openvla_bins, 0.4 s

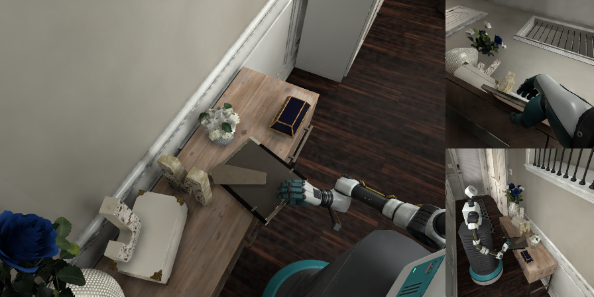R 212 180 1059, -95 13 28, -31 -50 -81, 45, tips 15 17 124, 21 77 126, 4 77 125, -13 78 122, -27 80 109. Base. Camera 1798, -6 -51 -86

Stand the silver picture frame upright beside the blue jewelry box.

128 128 129 128 128 128 105 128 132 128 128 124 128 128 124 128 128 124 128 127 125 128 128 128 128
